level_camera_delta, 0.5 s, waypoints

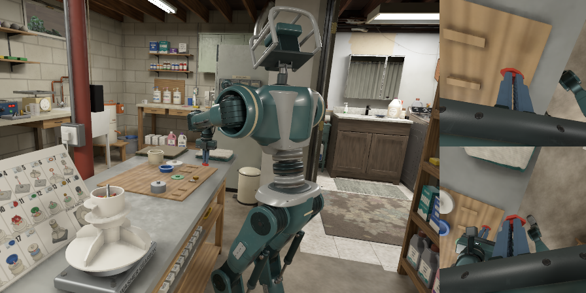R 44 226 1671, -1 100 0, 95 1 31, 5. L -58 438 1521, 0 100 0, 96 0 -29, 5. Base. Camera 507, 1 22 97, 100 -5 0

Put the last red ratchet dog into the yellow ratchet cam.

R499500498500500500495 L432427452500432500495 B500500500
